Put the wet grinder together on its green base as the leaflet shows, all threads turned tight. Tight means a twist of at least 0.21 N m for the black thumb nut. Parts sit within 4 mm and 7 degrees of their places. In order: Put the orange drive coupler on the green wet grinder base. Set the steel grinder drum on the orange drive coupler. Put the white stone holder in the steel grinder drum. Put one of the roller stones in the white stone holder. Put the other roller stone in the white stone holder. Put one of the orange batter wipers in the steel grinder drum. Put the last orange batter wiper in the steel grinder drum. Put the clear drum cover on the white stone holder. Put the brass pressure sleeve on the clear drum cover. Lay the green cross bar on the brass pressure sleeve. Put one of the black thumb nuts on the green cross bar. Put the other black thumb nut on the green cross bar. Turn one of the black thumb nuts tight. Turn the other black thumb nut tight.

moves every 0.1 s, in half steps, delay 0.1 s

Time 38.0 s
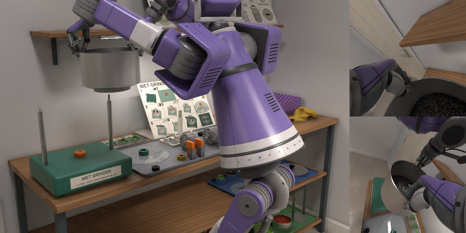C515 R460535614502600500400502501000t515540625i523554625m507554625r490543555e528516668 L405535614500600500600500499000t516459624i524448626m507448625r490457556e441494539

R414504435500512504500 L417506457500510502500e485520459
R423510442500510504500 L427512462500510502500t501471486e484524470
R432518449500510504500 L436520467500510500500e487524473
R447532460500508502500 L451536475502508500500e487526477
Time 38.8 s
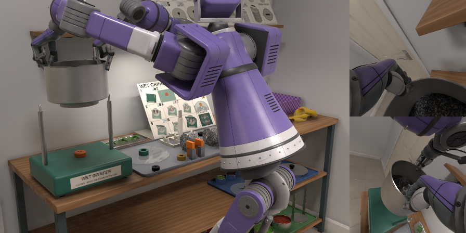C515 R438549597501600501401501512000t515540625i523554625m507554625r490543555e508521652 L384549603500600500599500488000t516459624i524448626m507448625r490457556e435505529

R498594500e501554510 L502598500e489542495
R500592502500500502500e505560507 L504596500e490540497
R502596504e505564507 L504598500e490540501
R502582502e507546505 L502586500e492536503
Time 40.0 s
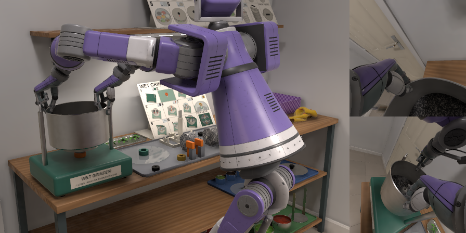C515 R438586597501600500401501512000t515541625i524554625m507554625r490543555e510540653 L383586603500600500599500488000t514459624i518447626m507448625r490457556e432520530

R498504500 L502508500
R496512502 L500516500i498519491
R496518502 L500524500t500471485i496514494
R498518502 L502522502
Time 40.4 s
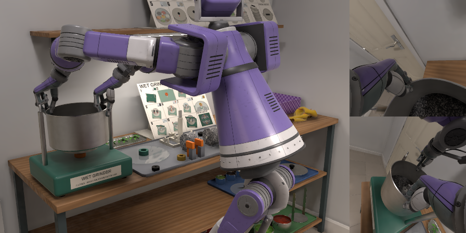C515 R437589597501600500401501512000t515540625i524554625m507554625r490543555e510542653 L383589603500600500599500489000t516460624i524449626m507448625r490457556e432522531

R500514500 L502518500
R500508502 L502512500i495513495
R500500502 L504504500
R500496502
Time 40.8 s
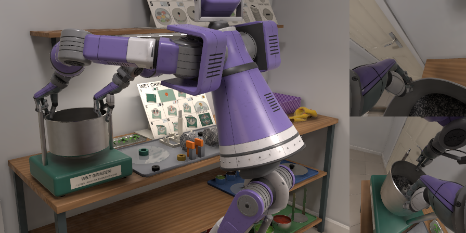C515 R437593597501600500401501512000t515541625i524554625m507554625r490543555e510544652 L383593603500600500599500489000t516460624i527449626m507448625r490457556e432524531

hold
hold
R500498502 L504502500
R500506502 L504510500
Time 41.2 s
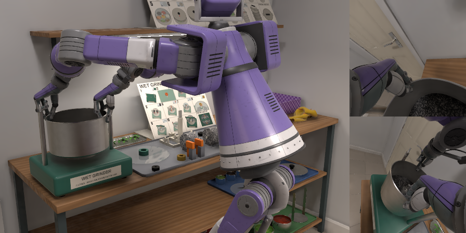C515 R437594597501600500401501512000t515541625i524554625m507554625r490543555e510544652 L383594603500600500599500489000t516460624i527449626m507448625r490457556e431524531

R500510502e500504500 L504514500
R500508502e500502500 L502512500
R500502502 L502506500
R500496502 L504500500t501471485i494512495
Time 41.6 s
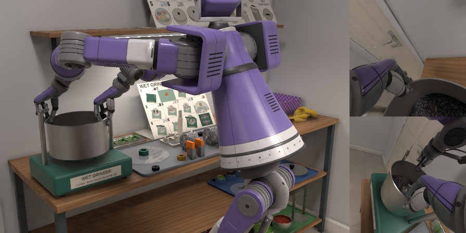C515 R437597597500600500401500512000t515541625i524554625m507554625r490543555e510546652 L383596603500600500599500489000t516460624i526449626m507448625r490457556e431525532

hold
hold
R498500502t503527487i498491496m499491495 L502508500t501477490i497510496m498512494
R498498502t501510497i499497499m499497499 L502506500t501492497i500503499m499504498
Rt500499500i500501500m500501500 Lt501500500i501499500m500499500
